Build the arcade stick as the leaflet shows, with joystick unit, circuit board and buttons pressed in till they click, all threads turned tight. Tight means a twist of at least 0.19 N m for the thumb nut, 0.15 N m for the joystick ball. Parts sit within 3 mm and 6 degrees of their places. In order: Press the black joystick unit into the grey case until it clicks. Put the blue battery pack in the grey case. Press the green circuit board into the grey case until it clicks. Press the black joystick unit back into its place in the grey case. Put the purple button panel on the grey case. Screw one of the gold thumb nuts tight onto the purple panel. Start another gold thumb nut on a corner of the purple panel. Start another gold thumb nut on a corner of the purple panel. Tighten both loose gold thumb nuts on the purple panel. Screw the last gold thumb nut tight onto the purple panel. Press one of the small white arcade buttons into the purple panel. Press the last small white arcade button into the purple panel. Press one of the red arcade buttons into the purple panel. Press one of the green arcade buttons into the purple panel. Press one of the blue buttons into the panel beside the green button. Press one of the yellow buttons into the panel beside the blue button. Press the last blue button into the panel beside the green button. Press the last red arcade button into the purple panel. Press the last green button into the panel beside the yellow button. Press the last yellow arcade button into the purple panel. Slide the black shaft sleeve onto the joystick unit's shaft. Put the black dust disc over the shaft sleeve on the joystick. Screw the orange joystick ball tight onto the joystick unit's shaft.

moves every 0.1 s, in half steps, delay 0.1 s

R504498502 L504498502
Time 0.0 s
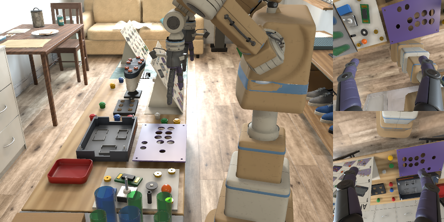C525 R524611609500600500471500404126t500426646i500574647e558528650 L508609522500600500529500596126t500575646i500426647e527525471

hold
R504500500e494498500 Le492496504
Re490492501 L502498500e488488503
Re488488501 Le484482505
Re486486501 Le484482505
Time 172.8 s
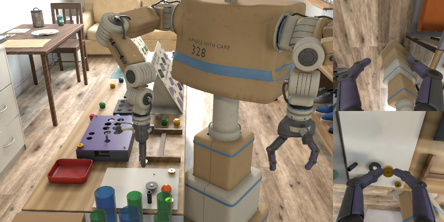C525 R479662500500600500495500600020t500481645i500517646e457559538 L582633446500600500400500499078t500548646i500453647e631545438

R469474486500464500500
R469474486500464500500
R475478489500472500500
R488488495500486500500
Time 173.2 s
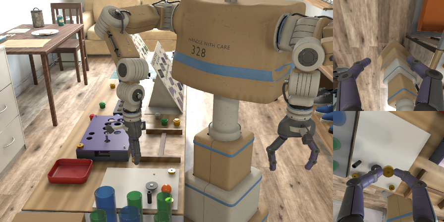C525 R472657497500600500469500595020t500481645i500517646e457554539 L582633446500600500400500499078t500548646i500453647e631545438

hold
hold
hold
B500500499
B500501492
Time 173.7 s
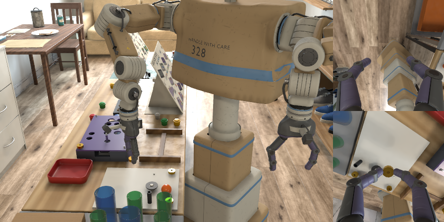C525 R470655495500600500463500593020t500481645i500517646e457553538 L582633446500600500400500499078t500548646i500453647e631545438

B499502483
B498502473
B498503463
B498504454
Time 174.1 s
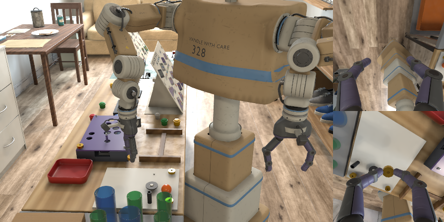C525 R469655499500600500467500594020t500481645i500517646e457553543 L578633445500600500400500503078t500548646i500453647e626545434

B497505446
B497506439
B497506433
B496506427
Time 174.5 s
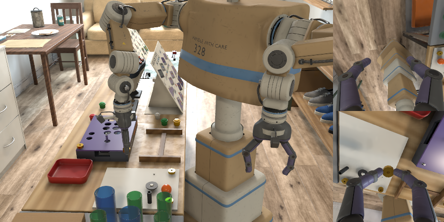C525 R463655513500600500482500598020t500481645i500517646e459553557 L564633443500600500402500518078t500548646i500453647e609545425

B496507423
B496508419
B496508415
B496507417
